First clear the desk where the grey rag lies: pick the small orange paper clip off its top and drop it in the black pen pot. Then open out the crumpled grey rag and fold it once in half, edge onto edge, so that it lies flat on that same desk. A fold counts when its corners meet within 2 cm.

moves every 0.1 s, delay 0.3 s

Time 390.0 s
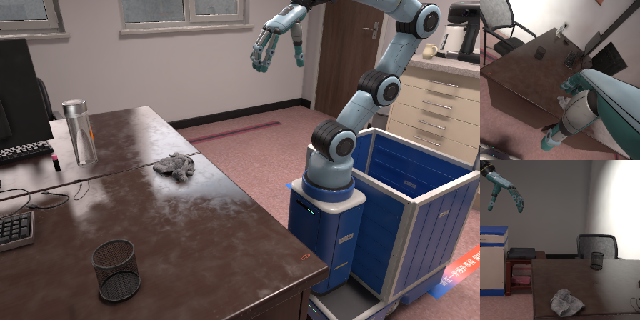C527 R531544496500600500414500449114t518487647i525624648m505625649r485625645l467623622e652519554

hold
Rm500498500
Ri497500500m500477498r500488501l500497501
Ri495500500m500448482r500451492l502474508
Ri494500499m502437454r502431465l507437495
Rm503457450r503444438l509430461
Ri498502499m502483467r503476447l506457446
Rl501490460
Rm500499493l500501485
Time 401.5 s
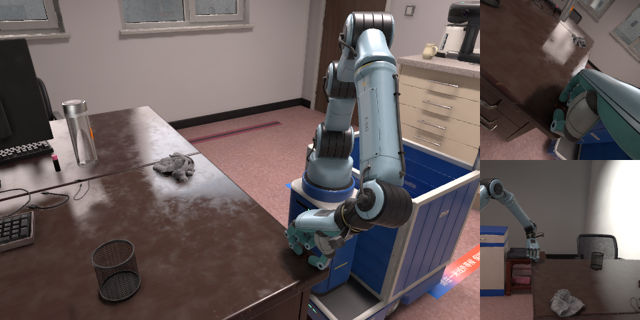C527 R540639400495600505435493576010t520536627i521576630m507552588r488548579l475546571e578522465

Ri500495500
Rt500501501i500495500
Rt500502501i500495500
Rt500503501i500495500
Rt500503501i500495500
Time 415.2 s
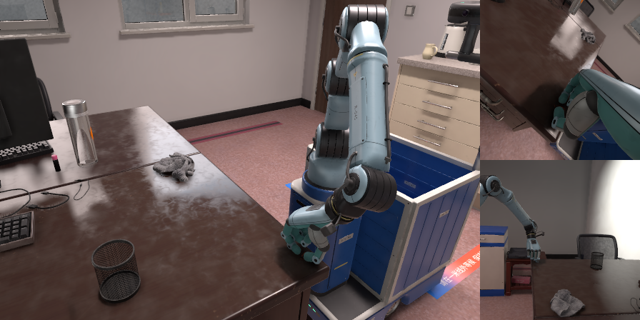C527 R538639401503600497431504572001t521543628i521571629m507552588r488548578l475546571e577518471

Rt500501499i500499500m500500497r500500498l500501498
Rm500500496r500500497l501501497
Rr500500497
Rm500500497r500501497l500500498
hold
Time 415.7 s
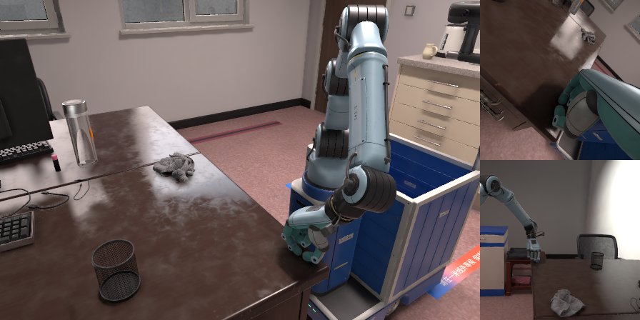C527 R539640401503600497431505572000t521545627i522568628m507552585r488548576l475547569e577518471

hold
R501503500
R501502500l501501499
R501501500
R501499500
R501498500
R500496500
R500494500
R500492500t500501500
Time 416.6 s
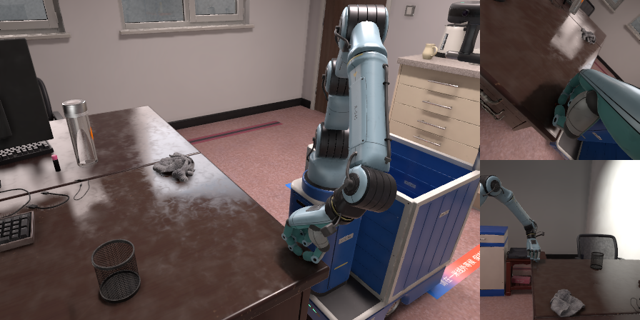C527 R539639401503600497431505572000t521546627i522567628m507552582r488549573l475548566e577518472

R500490500t500500501i500500501m500500506r500499505l500499505
R500490500t499500500
R500492500t500501500i500499500m500500502r500500501l500500501
Rt500500499i499500500m500500501r500500501l500500501
Rt500499500i499499500
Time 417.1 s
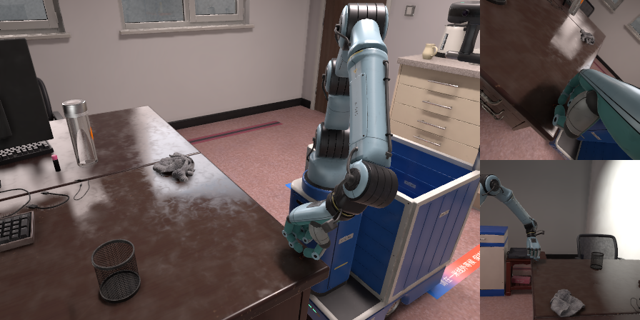C527 R539636401504600497431505572000t521546628i522568630m507552587r488548578l474547570e577517473

Ri500499500
Ri500499500
hold
R500501500t500497500i499503500
R500505501t500493501i499506500
R499508502t500494500
R499510502t500496500
R499510501
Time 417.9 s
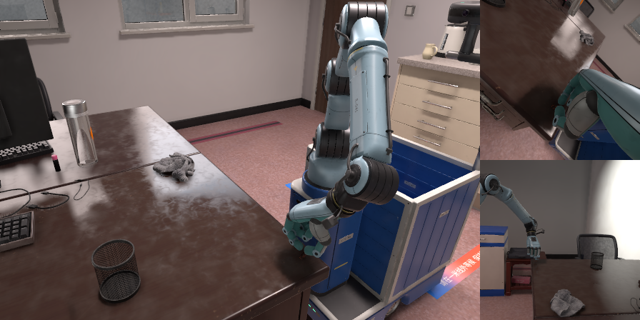C527 R539635401504600497431505572001t520542628i521570630m507552588r488548578l474547571e577517473

R500510500i500501500
R500509500
hold
hold
R500504500500500500500
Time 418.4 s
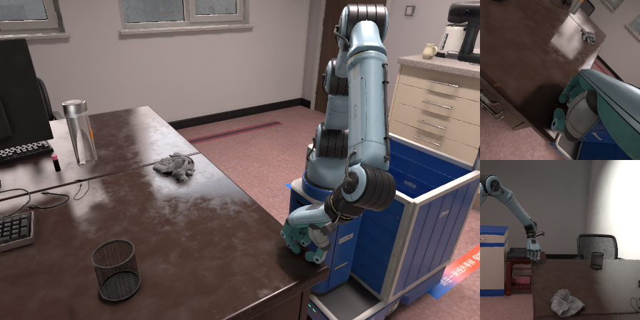C527 R539639402503600497431505572006t520538628i521573629m507552588r488548578l474547571e577518472

hold
Ri499501502
Rt501503500i500500502
Rt500505500i500497501
hold
Rt500503500i500496501
Rt500503500
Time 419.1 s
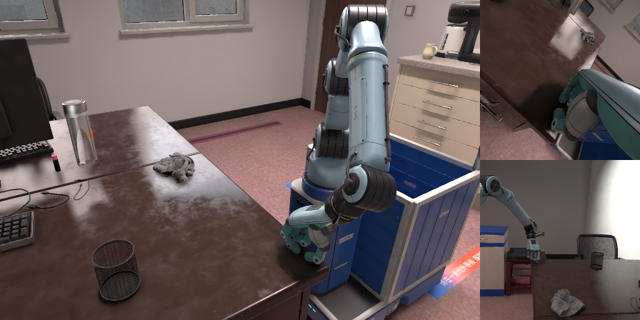C527 R538639402502600497431504573003t521541628i521572629m507551588r488548578l474547571e577518472

Ri500497501
Rt500503500i500497501
Rt500503500i500497501
Rt500504500i500497501
Rt500499500i500497501
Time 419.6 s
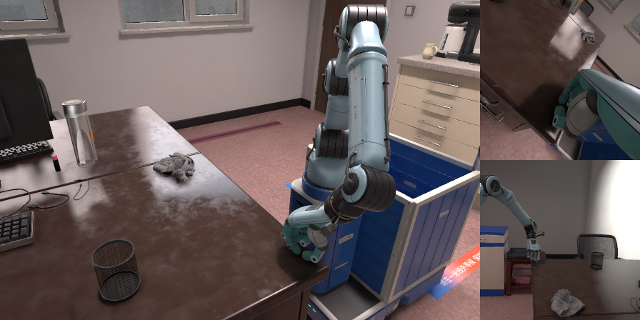C527 R538639402502600497431504572000t521545628i522568629m507551588r488548578l474547571e577518472

Ri500496501
hold
Ri500496501
hold
Ri500500501
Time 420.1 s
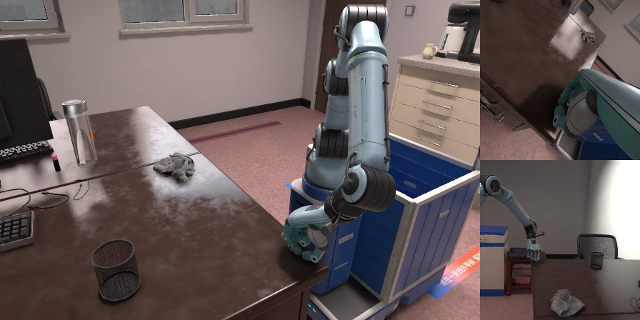C527 R538639402503600496431504572000t520544628i522565629m507551588r488548578l474547571e577518472

Rt501503499i500500499m500500498r500500498l501500498
Rm500500497r500500497l501500497
R501504500i500499500m500500497r500500497
Ri500500501m500500497r500501497l500501498
hold
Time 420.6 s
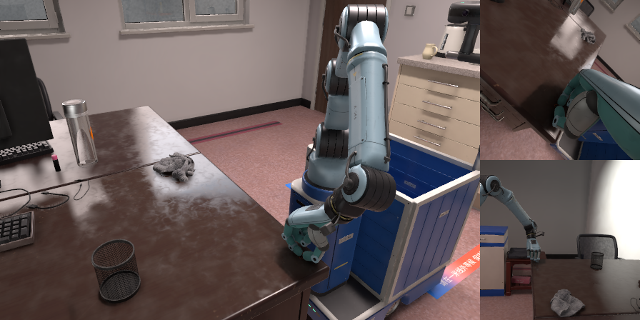C527 R538639402503600496431505572000t520545628i522565628m507551586r488548577l475547569e577518472

hold
R501503500
R501502500
R501501500
R500500500
R500498500
R500496500m500501499r500500499l500500499
R500494500t500502499i500499500
